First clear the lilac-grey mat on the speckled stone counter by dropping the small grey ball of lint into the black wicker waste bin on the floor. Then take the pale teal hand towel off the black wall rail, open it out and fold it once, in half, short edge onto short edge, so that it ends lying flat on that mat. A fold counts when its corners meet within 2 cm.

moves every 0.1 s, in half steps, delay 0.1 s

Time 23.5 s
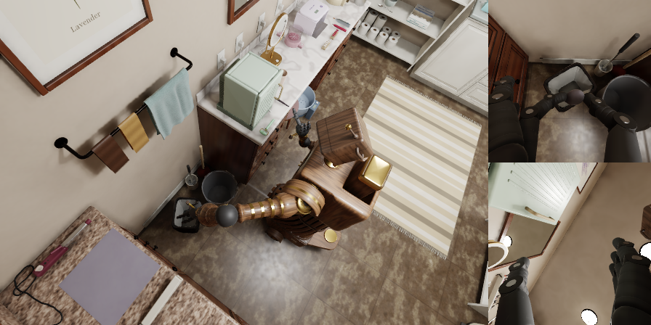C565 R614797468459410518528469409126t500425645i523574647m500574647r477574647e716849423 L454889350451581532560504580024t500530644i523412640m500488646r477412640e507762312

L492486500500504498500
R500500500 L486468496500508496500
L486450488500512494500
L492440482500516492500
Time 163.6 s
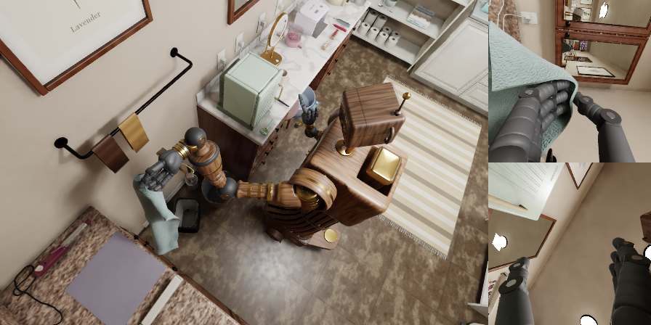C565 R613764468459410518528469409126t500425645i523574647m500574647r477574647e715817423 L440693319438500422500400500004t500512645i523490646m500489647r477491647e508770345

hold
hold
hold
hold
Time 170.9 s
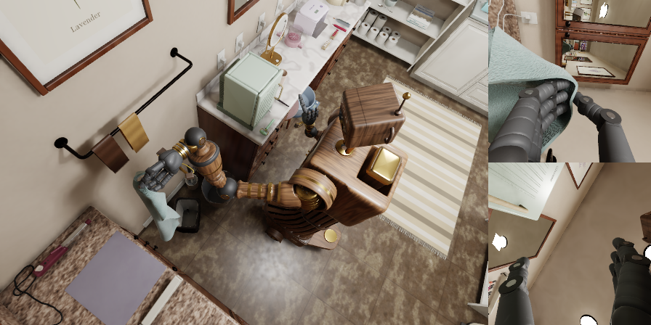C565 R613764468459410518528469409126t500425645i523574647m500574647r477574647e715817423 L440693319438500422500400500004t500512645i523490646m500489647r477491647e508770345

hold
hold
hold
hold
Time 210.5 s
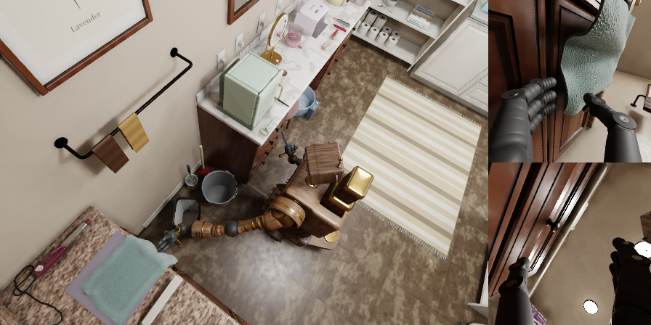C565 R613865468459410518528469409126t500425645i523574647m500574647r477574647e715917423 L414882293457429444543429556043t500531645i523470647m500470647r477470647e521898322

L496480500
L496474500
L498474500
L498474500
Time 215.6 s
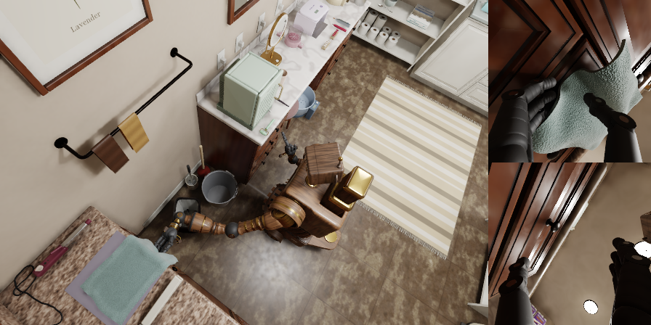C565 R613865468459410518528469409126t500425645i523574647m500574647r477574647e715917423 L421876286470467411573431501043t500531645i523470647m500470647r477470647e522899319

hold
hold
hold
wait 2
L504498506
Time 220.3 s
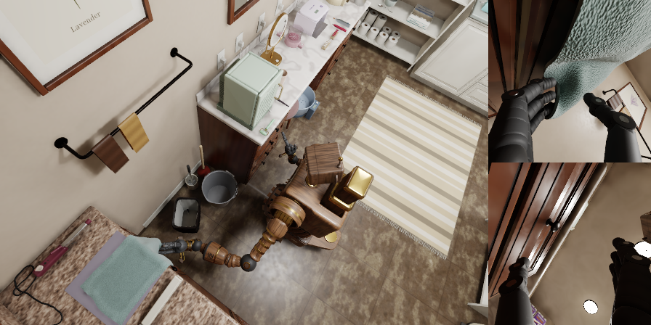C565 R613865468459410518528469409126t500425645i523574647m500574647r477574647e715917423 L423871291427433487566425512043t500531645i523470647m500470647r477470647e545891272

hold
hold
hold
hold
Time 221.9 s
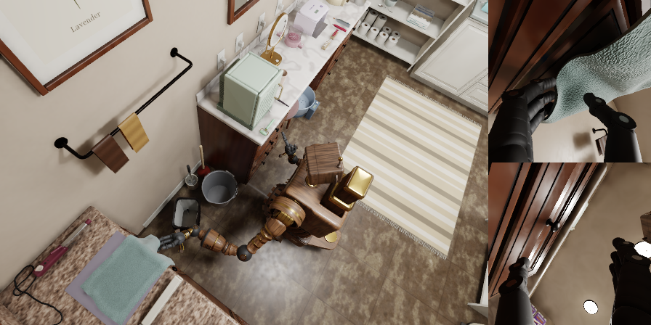C565 R613865468459410518528469409126t500425645i523574647m500574647r477574647e715917423 L420873292429449451567429478043t500531645i523470647m500470647r477470647e540902287

L484500514524492496500
L490500508514496498500
hold
hold
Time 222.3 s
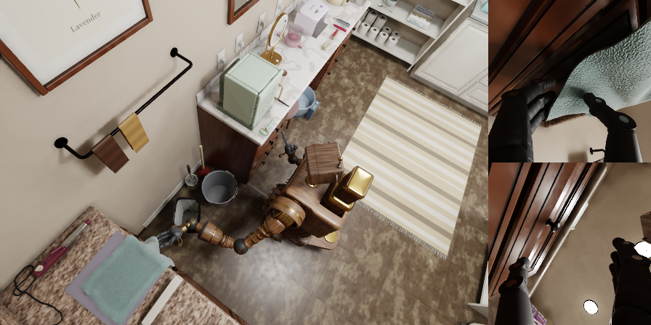C565 R613865468459410518528469409126t500425645i523574647m500574647r477574647e715917423 L417873295431459440567433469043t500531645i523470647m500470647r477470647e536904297

hold
hold
hold
hold
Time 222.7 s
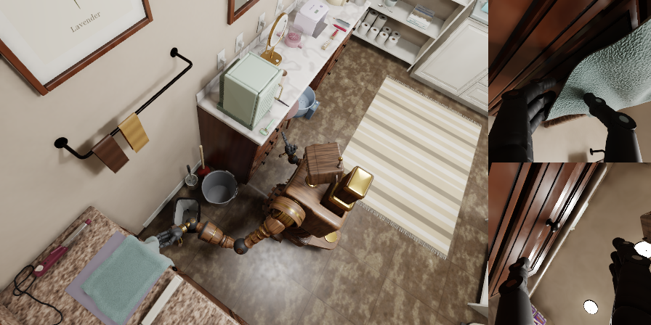C565 R613865468459410518528469409126t500425645i523574647m500574647r477574647e715917423 L417874295431459440567433469043t500531645i523470647m500470647r477470647e536904296

hold
hold
hold
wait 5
L500496502488500494500
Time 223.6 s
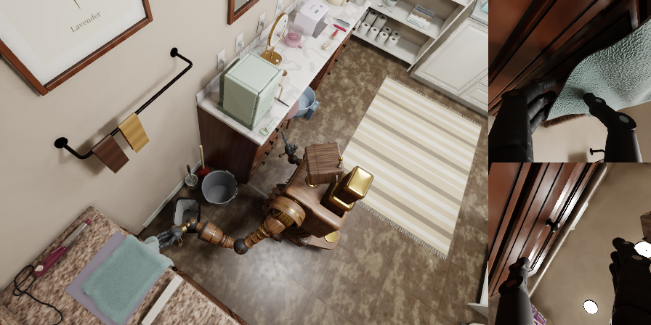C565 R613865468459410518528469409126t500425645i523574647m500574647r477574647e715917423 L417874295431459440567433469043t500531645i523470647m500470647r477470647e536904296

L498492504474502490500
L498492504468502487500
L498492504466500487500
L498492504466500487500
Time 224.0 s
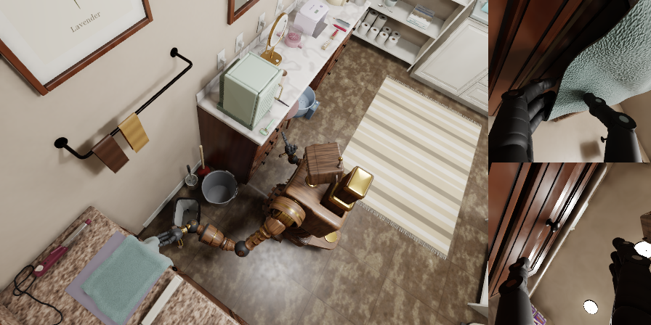C565 R613865468459410518528469409126t500425645i523574647m500574647r477574647e715917423 L416872296427454449561423482043t500531645i523470647m500470647r477470647e537903293

L500492504468498489500
L500490504468496489500
L500490504468494487500
L502490504470490487500
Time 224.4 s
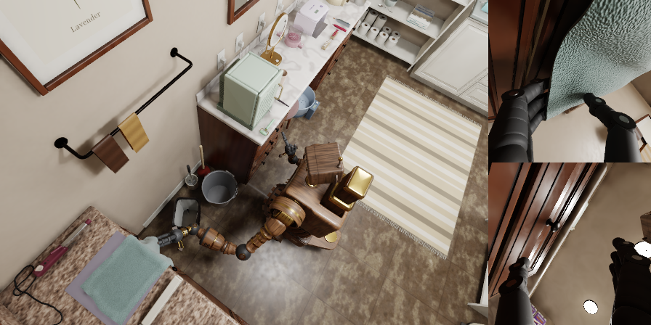C565 R613865468459410518528469409126t500425645i523574647m500574647r477574647e715917423 L416870297424449459554416503043t500531645i523470647m500470647r477470647e539901287

L506490504474488490500
L512494502482482492500
L518496496490476494500
L520498492496478496500
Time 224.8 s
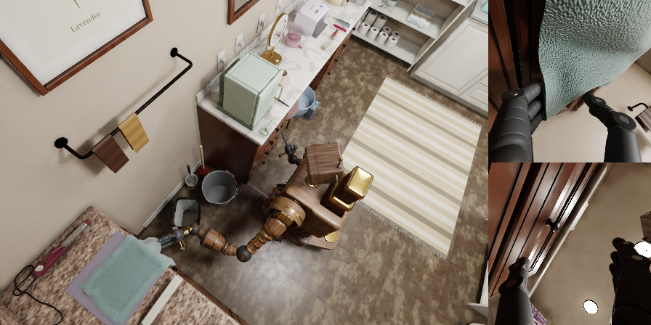C565 R613865468459410518528469409126t500425645i523574647m500574647r477574647e715917423 L418869297425448459546414524043t500531645i523470647m500470647r477470647e540900285

L520500490500480498500
L518500488502484498500
L514500490502488500500
L510498494
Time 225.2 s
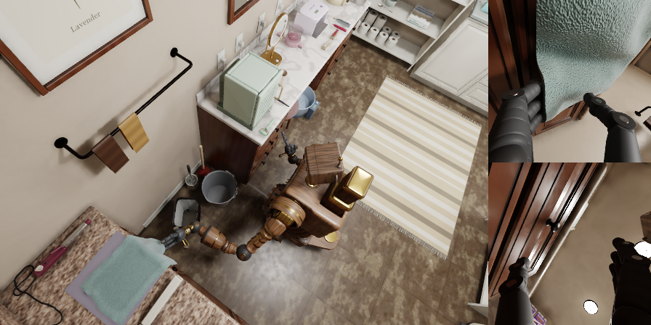C565 R613865468459410518528469409126t500425645i523574647m500574647r477574647e715917423 L422869295430450449540413530043t500531645i523470647m500470647r477470647e540901287

L504500498500498500500
hold
hold
hold
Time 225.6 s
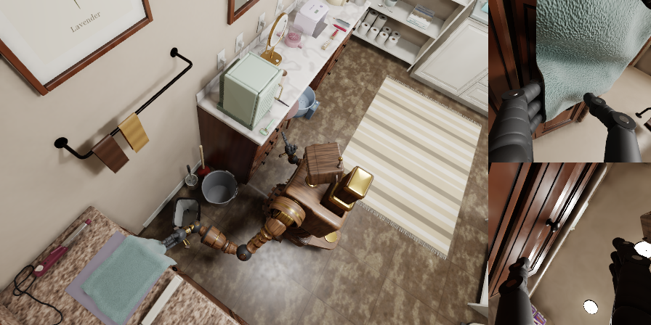C565 R613865468459410518528469409126t500425645i523574647m500574647r477574647e715917423 L423869295431450448540413530043t500531645i523470647m500470647r477470647e540902287

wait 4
L490500494500490500500
L482504488500482498500
L482506486500478498500
L488504482498478498500
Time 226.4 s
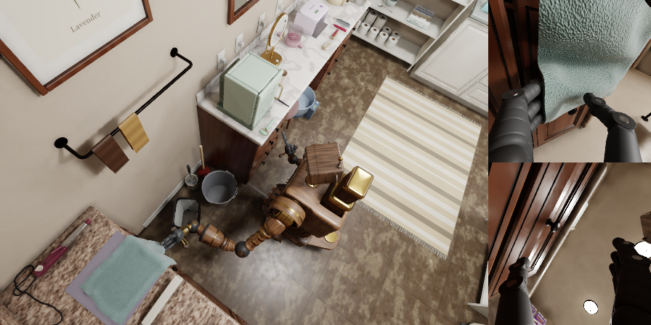C565 R613865468459410518528469409126t500425645i523574647m500574647r477574647e715917423 L421869293436450442536413534043t500531645i523470647m500470647r477470647e538903292

L498502482498480500500
L510502482500484502500
L518500482500488504500
L520498482
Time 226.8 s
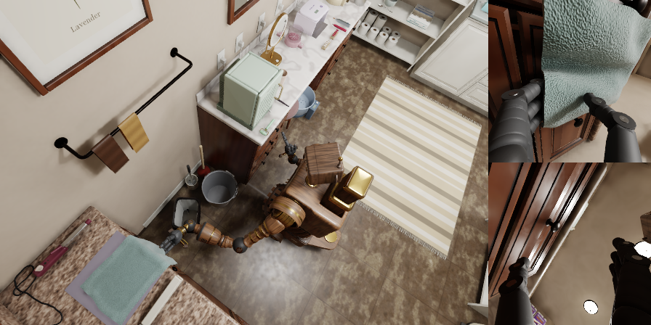C565 R613865468459410518528469409126t500425645i523574647m500574647r477574647e715917423 L421870289445450434532414539043t500531645i523470647m500470647r477470647e534904298

L522498482500496502500
L522498482500498502500
L522498484
L520496486
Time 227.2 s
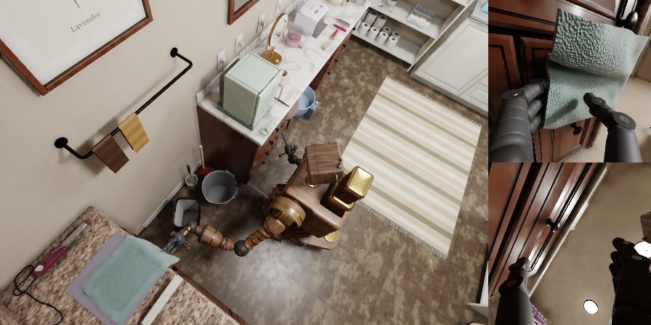C565 R613865468459410518528469409126t500425645i523574647m500574647r477574647e715917423 L426870285447448433532414540043t500531645i523470647m500470647r477470647e536903293

L512498492
hold
hold
hold
hold
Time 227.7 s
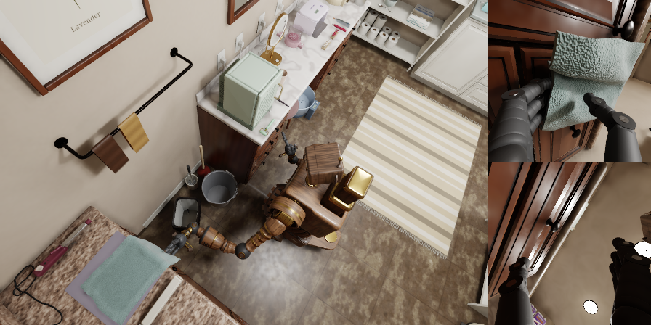C565 R613865468459410518528469409126t500425645i523574647m500574647r477574647e715917423 L428870283447448433532414540043t500531645i523470647m500470647r477470647e538902289

hold
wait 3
L494500512498502500500
L488500524
L483500530498502502500
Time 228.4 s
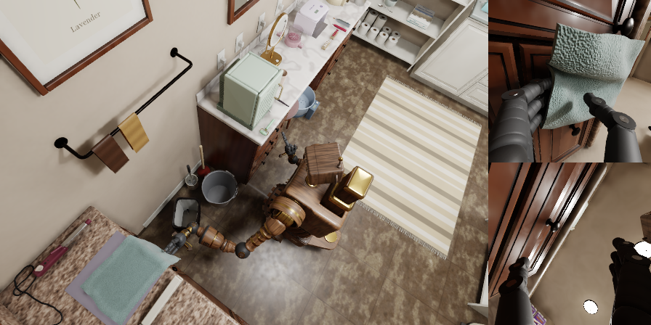C565 R613865468459410518528469409126t500425645i523574647m500574647r477574647e715917423 L427870285446448434533415541043t500531645i523470647m500470647r477470647e538902290

L483500532496500504500
L483500532494500504500
L481500532494500504500
L483500532494500504500
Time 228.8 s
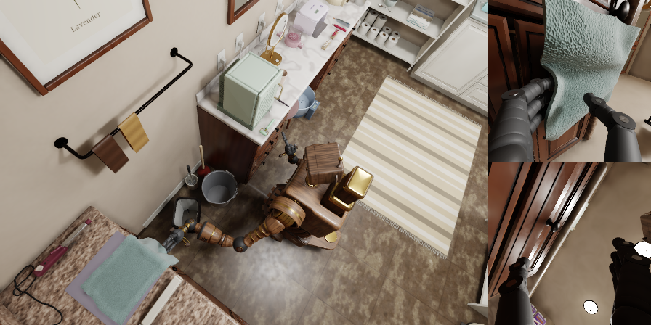C565 R613865468459410518528469409126t500425645i523574647m500574647r477574647e715917423 L424870292448444435535417543043t500531645i523470647m500470647r477470647e535905299

L485502528494500504500
L492500516
hold
L500498500
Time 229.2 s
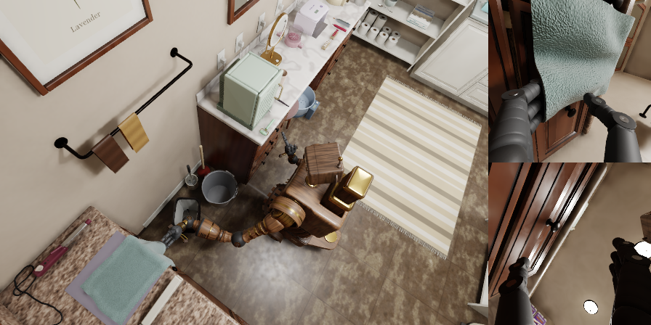C565 R613865468459410518528469409126t500425645i523574647m500574647r477574647e715917423 L421870297449441437537419546043t500531645i523470647m500470647r477470647e532906307

hold
hold
hold
hold
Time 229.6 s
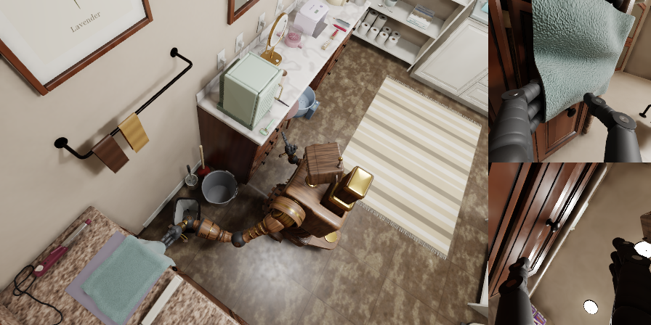C565 R613865468459410518528469409126t500425645i523574647m500574647r477574647e715917423 L421870297449441437537419546043t500531645i523470647m500470647r477470647e532906307

hold
hold
hold
hold
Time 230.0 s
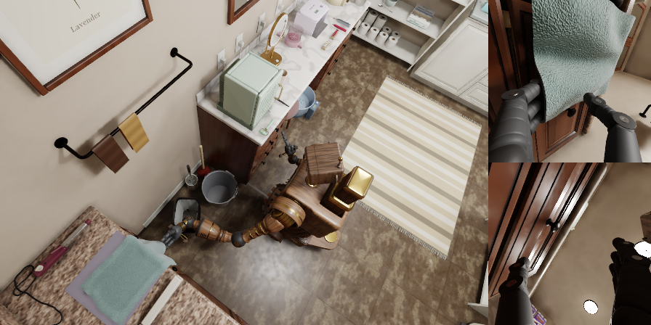C565 R613865468459410518528469409126t500425645i523574647m500574647r477574647e715917423 L421870297449441437537419546043t500531645i523470647m500470647r477470647e532906307

hold
hold
hold
hold
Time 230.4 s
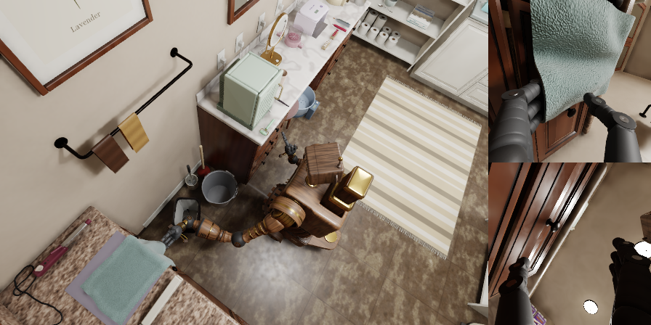C565 R613865468459410518528469409126t500425645i523574647m500574647r477574647e715917423 L421870297449441437537419546043t500531645i523470647m500470647r477470647e532906307

hold
hold
hold
hold
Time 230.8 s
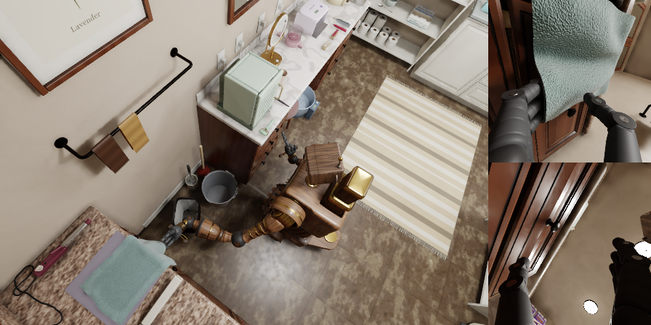C565 R613865468459410518528469409126t500425645i523574647m500574647r477574647e715917423 L421870297449441437536419546043t500531645i523470647m500470647r477470647e532906307

hold
hold
hold
L496500490504500498500
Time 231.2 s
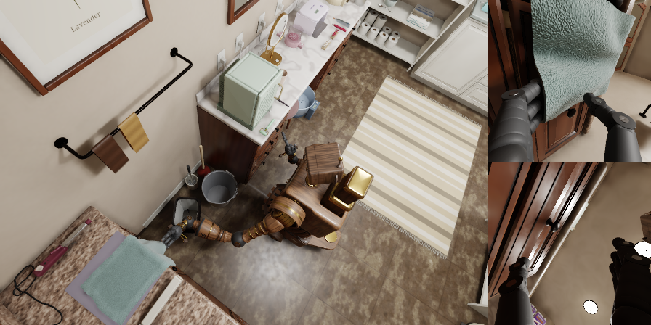C565 R613865468459410518528469409126t500425645i523574647m500574647r477574647e715917423 L421870297449441437536419546043t500531645i523470647m500470647r477470647e532906307

L492500480506500496500
L492500474504500492500
L497500472502500488500
L507500472500500488500
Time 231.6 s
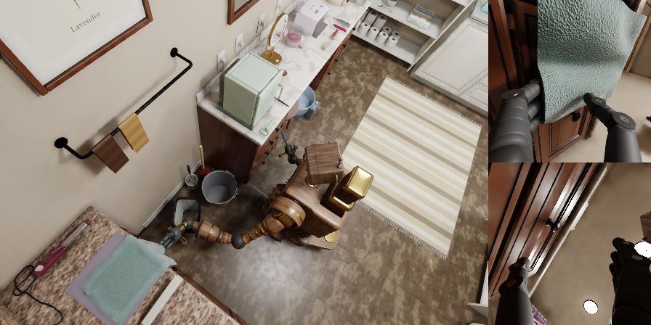C565 R613865468459410518528469409126t500425645i523574647m500574647r477574647e715917423 L420870292446446435533416544043t500531645i523470647m500470647r477470647e532905305

L514498476496498488500
L518498480492498488500
L522498480490500488500
L524500482490500486500
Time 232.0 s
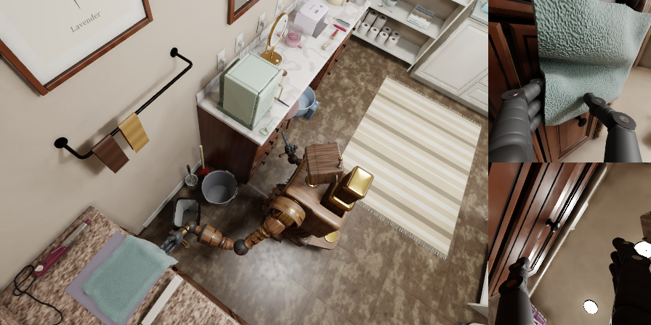C565 R613865468459410518528469409126t500425645i523574647m500574647r477574647e715917423 L423870287442448437525415547043t500531645i523470647m500470647r477470647e536903295

L522500486492500488500
L512498492496500492500
hold
hold
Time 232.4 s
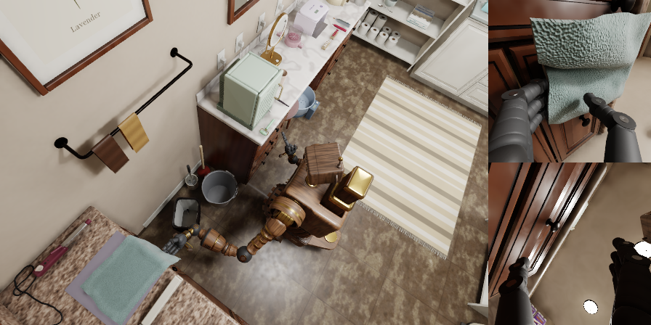C565 R613865468459410518528469409126t500425645i523574647m500574647r477574647e715917423 L426870285438450440518416551043t500531645i523470647m500470647r477470647e540900284

L500500500
hold
hold
hold
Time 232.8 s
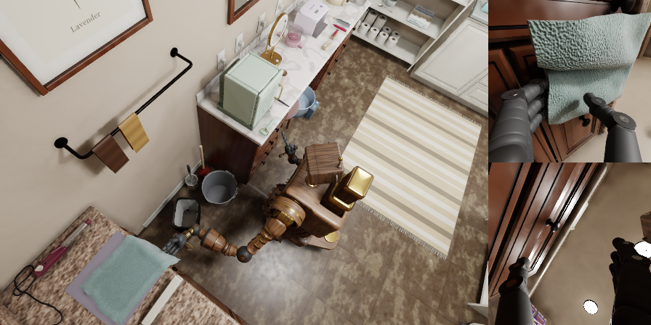C565 R613865468459410518528469409126t500425645i523574647m500574647r477574647e715917423 L426870285438450439518416551043t500531645i523470647m500470647r477470647e540899284

hold
hold
hold
hold
